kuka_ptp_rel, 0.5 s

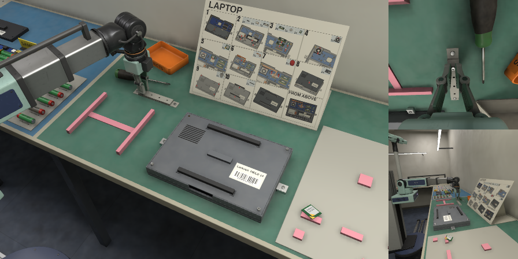R joints 21 91 94 94 0 -91 70, 654 -233 25, 0 0 -100, 100 -2 0, 7. Torso joints 577. Base. Camera -59 -847 820, 58 35 -74, 46 -88 -6

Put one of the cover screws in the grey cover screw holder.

GRIP(22.5)
